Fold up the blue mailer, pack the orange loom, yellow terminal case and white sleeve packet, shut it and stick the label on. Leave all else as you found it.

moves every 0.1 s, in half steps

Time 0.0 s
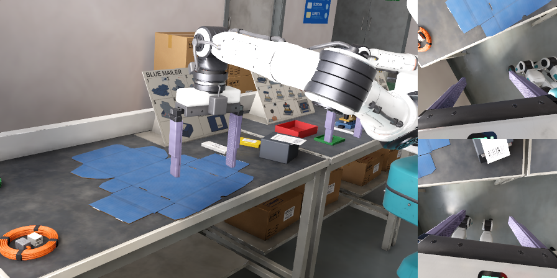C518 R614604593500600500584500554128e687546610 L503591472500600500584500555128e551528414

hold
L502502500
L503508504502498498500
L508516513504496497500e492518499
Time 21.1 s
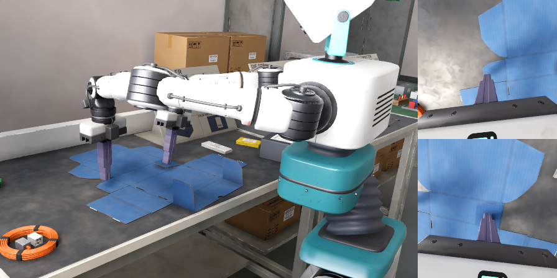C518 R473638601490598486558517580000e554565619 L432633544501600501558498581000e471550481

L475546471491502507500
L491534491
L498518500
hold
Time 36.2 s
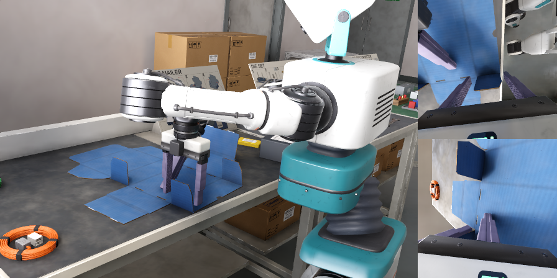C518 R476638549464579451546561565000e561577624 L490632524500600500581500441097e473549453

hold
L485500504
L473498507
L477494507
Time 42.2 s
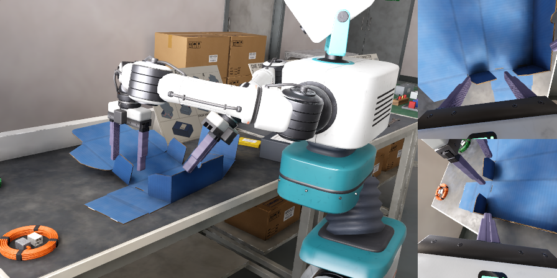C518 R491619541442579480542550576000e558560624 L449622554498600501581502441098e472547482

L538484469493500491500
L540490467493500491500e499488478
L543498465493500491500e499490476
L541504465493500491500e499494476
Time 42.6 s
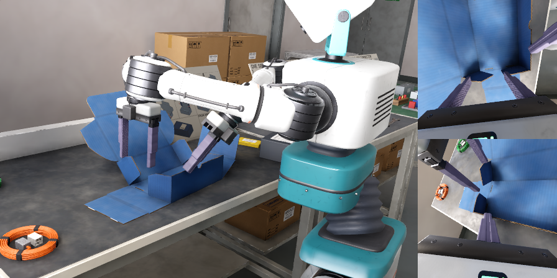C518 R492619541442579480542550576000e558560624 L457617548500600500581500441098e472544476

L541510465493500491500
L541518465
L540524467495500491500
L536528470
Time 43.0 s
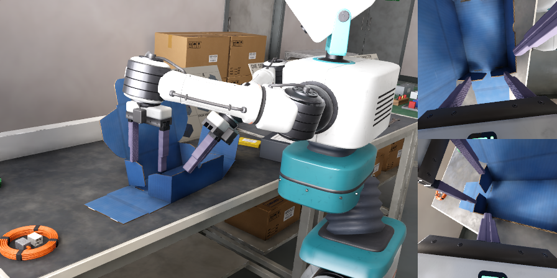C518 R492619541442579480542550576000e558560624 L465618542502600499581498441097e471544469

L523530479497502496500
L512528487500502500500
L507524495
L504520500
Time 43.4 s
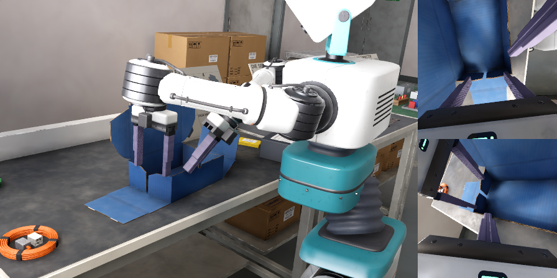C518 R492619541442579480542550576000e558560624 L468620540499600500580501441096e472544465

hold
hold
hold
hold
R507492511499500492535
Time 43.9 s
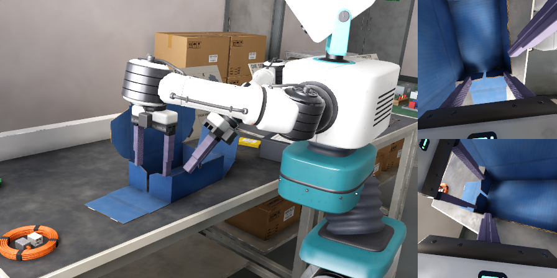C518 R492619541442579480542550576000e558560624 L468620540500600500580500440096e471544466

R521458523497500490500
R546458548496498487500
R573478562494496487500
R582494569494496485500
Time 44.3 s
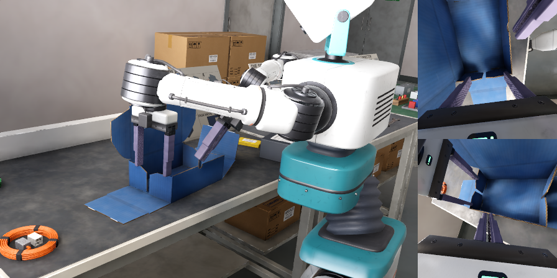C518 R502612550449583477545549575017e568554634 L468620540500600500580500440097e472544466

R582498571494496485500
R582498571494496485500 L500522502
R582498573492496485500
R577502576494498487500e625496534
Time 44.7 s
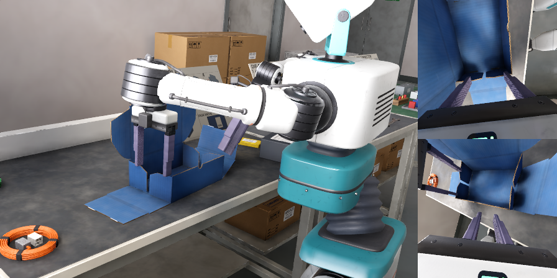C518 R520611566458586471548548574035e592554646 L468620540500600500580500440097e471544466

R573506580494498487500
R568508583494496487500
R564508587496496487500
R561510590496498487500
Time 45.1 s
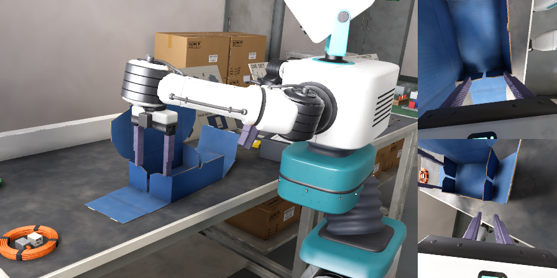C518 R536612584466588467550547573035e620555649 L468620540500600500580500440097e471544466

R555514590495498489500
R519528587497498492500
R477540584499498494500
R446544574499498494500e454504510
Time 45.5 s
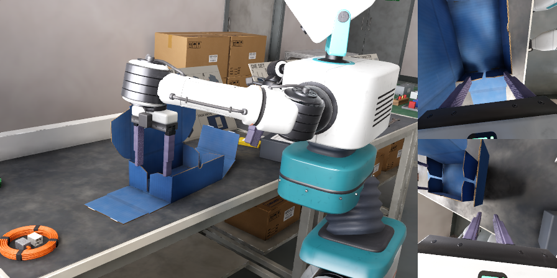C518 R540617602472589464552546572035e631557647 L468620540500600499580500440097e472544466

R427540565
R412524559
R409510549
R440502527
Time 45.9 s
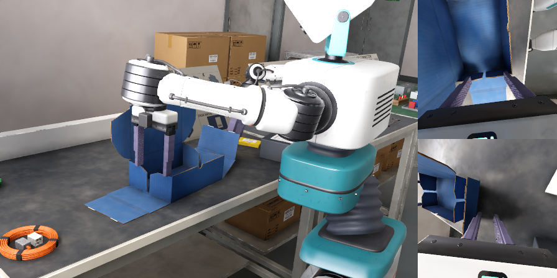C518 R523623615473589463552546572035e615559649 L468620540500600499580500440097e472544466

R479502509
hold
hold
R493506493487500508500
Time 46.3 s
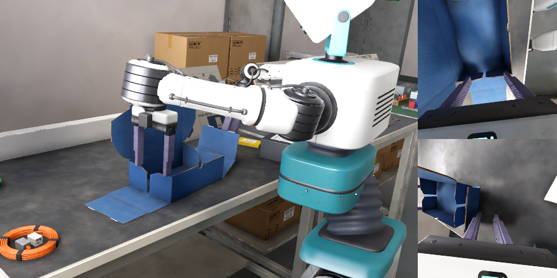C518 R521623616473589464552545572035e613559649 L468620540500600500580500440097e472544466

R488506484478500515500
R479492475484502512500
R468476464498502502500
R460472453
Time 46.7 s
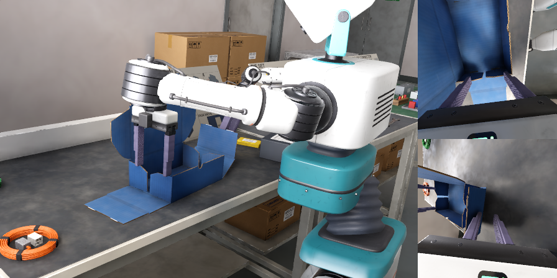C518 R517620610467583455549556567035e613561649 L468620540500600500580500440097e471544466

R458480448504500497500e446486497
R460492449502500498500e448488497
R460502449498498500500e452496496 Le500508502
R462510451496498501500
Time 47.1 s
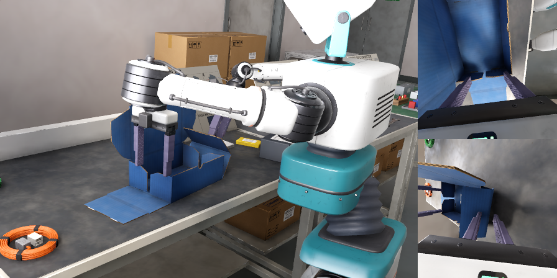C518 R508617599468584456550554568035e602559648 L468620540500600500580499440097e472544466

R462514453
R469518462507500495500
R475520471518500484500
R486522484525500479500
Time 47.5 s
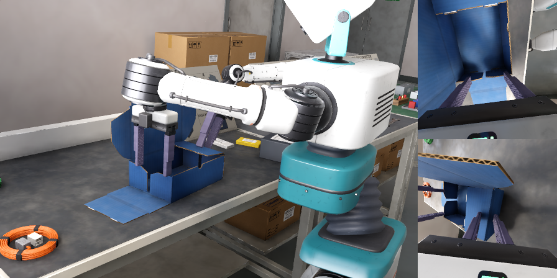C518 R502619590471587461552549570035e590558645 L468620540500600500580500440097e472544466

R495524495527500477500
R498526500529500477500
R498530502531500478500
R498534502531500476500
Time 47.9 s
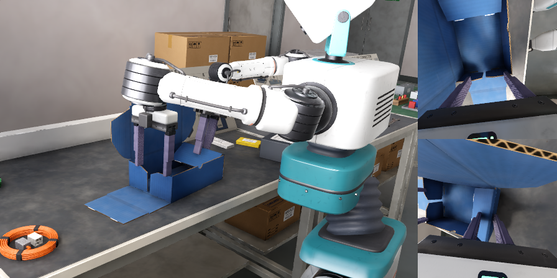C518 R501624588485597480557525578035e576552638 L468620540500600500580500440097e472544466

R500540504531500476500
R501552506529500477500
R501558508527500481500e445504455
R501540506516500488500e466500469
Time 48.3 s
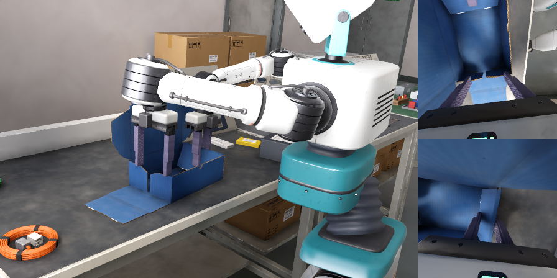C518 R501633589501600502559498581035e562551628 L468620540500600500580500440097e472544466

Re487498488
hold
hold
R505502509498500502465
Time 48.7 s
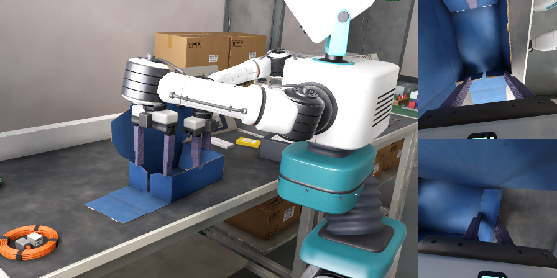C518 R501635589503600504559495580035e560551627 L468620540500600500580500440097e472544466

R508502515
R506500513
hold
R503502508 L499522494
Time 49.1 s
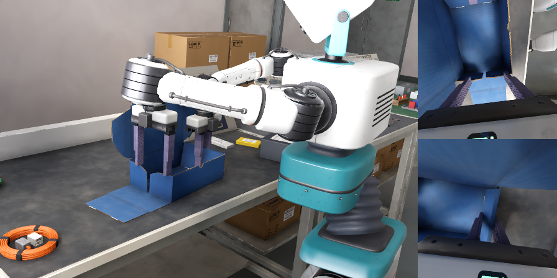C518 R503634591501600501559499580020e563551630 L468620541501600500580499440097e472544466

hold
hold
hold
R496510498502500498497
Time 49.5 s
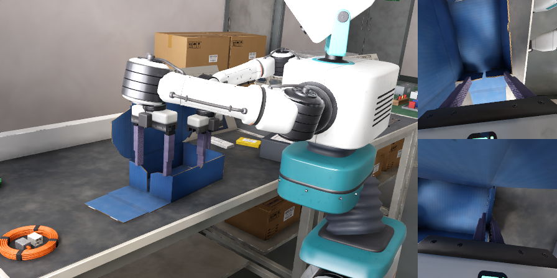C518 R503634592501600501560499580009e564551630 L468620540501600500580499440097e472544466

R496516498
R496520498
R496526498
R496530498502500498505
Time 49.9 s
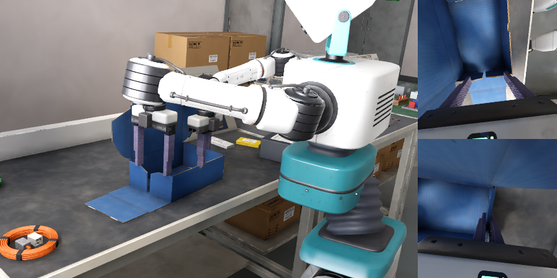C518 R503635592501600501560499580009e564551630 L468620541501600500580499440097e472544466

R496536498
R498534498500500498505
hold
hold
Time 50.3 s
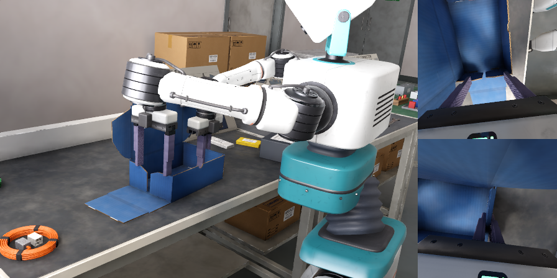C518 R503636592500600501560499580009e564552630 L468620540501600500580499440097e472544466

hold
R499510496500500496517 L507482489498498498460
R499496496 L512450481498494500460
R498482500500500500500 L506448481500482502460
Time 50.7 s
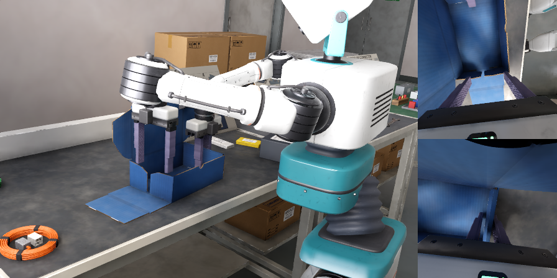C518 R502637591502600502560498580026e563552630 L469615538501600499582498442097e472542464

R502482500 L499474480500470502500
R500454500 L490496483500466500500
R498414498498500502500 L488500482500464500500e504490486
R495398491496500503500 L490498481500464500500
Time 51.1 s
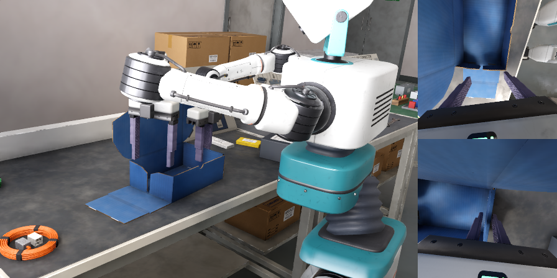C518 R502626591500600501560499580026e565547631 L468612534501600499593499464089e473540460

R486412482493500505500 L490498483500466502460
R463458455484500512500 L488500480498466502460
R446508431475498519500 L488500480498466502460
R450554431471498521500 L490500483500466500460
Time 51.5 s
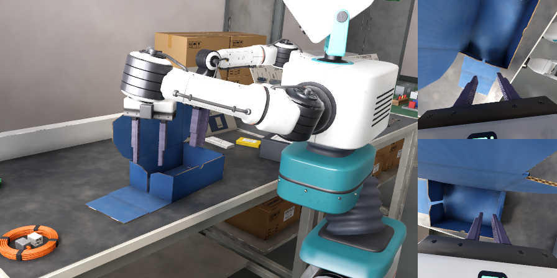C518 R496615582491599489559514580026e564545630 L466611530500600499600500490057e474539456

R460582447471500521500 L490500483500466500460
R472600464476500517500e511570511 L486502480500464502462
R483600478484500512500 L479508475500464502500
R491570489493500507500 L470516468500466500500
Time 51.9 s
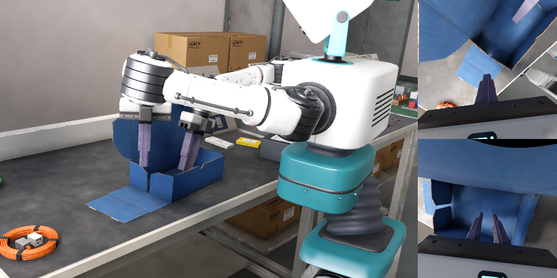C518 R489635573480594472556534576026e565560631 L463612525499600499598501517000e475540452

R498538498498500504500 L460524463500466500500e505506474
R500526500 L456526462500466502500
R502534500 L454528462500466502500
R502534500 L454530462500464502500
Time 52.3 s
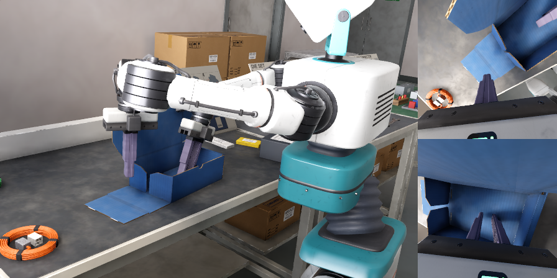C518 R489638573478593471555536576026e566562631 L454617517499600499590502543000e476543446

L454528464500464502500
L454528464498466500500
L454530462498466500500
L456534466500466502500
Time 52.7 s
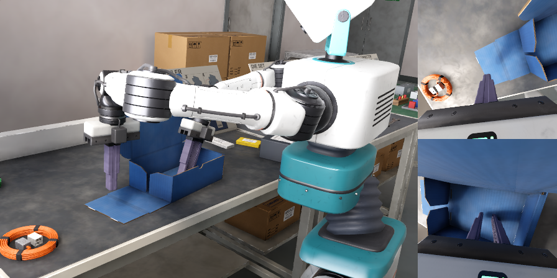C518 R489638573478593472555536576025e565562631 L445623508499600498576502565000e477546442

L459544471500466502500
L470562480500472502500e498514502
L479576489500482502500
L488560497500490502500
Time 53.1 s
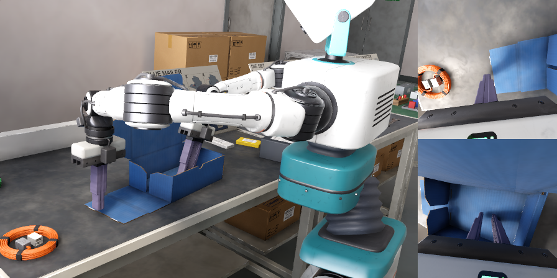C518 R489638573478593472555536576025e565562631 L438635503498600497560503580000e476550442

L496536500
L498516502500500500500
hold
hold
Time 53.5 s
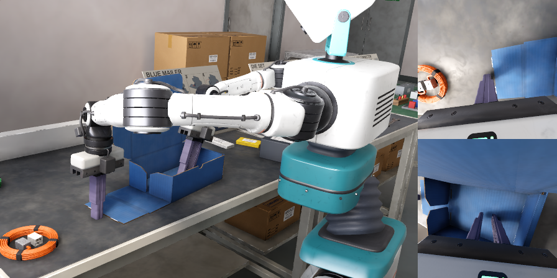C518 R489638573478593472555536576026e565562631 L438640503498600497559504581000e476551443

L503504506
L506504513
L512504518
L512502518502500498500
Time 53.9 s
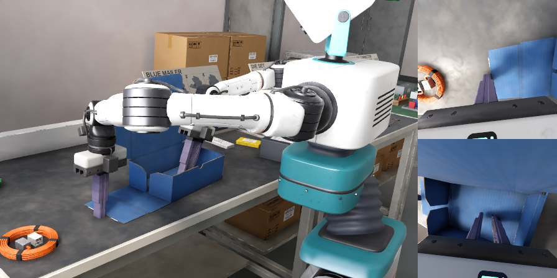C518 R489638573478593472555535576025e565562631 L440640505498600497559504581000e476551444

L508494513511500489500
L503486510522500483500
L505480511525502481500
L504478513524502483500
